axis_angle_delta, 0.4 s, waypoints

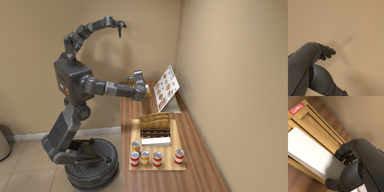R 550 -113 893, 16 -12 -98, 58 82 -1, 45, tips 15 16 124, 21 76 126, 4 76 125, -13 76 122, -28 71 109. L 548 109 1367, 45 21 -87, -79 -36 -50, 96, tips 15 12 123, 21 -106 124, 4 -106 125, -13 -107 122, -28 -104 102. Base. Camera -477 -1281 1843, 56 61 -56, 74 -68 1

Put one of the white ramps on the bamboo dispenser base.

right position: 5.2 8.9 -2.9; rotation: -0.07 -0.51 0.86 1.2; gripper: 3.1; thumb: 0.0 1.4 -0.2; index: 0.0 -0.8 -0.1; middle: 0.0 -0.5 -0.1; ring: 0.0 -0.3 0.0; little: 0.0 0.0 0.0
left position: 0.0 0.1 0.0; rotation: -0.01 -1.00 -0.08 0.1
base: 0.0 0.0 0.0
